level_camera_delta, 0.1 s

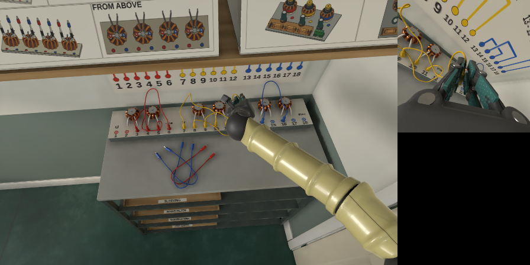R 143 704 593, 16 52 84, 85 -50 15, 11. Base. Camera 965, -2 84 54, 100 3 0

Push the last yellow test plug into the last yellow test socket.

R481498518526500513496 B500500500
